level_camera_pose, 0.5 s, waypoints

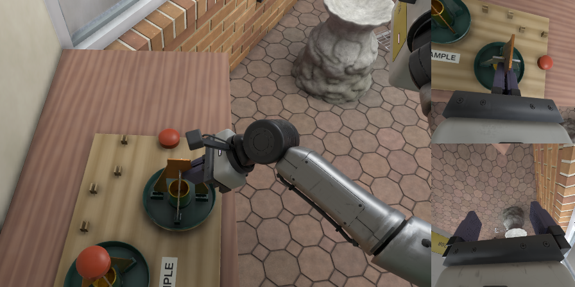R 131 459 887, -3 100 -2, -73 -1 68, 94. L -18 601 358, -74 67 2, 3 0 100, 2. Base. Camera 1496, 3 81 58, 100 -4 0
R533615472497600498427499568094 L496650339426567502503500600002 B500500500

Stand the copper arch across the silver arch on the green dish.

L495653340426568501503501600001
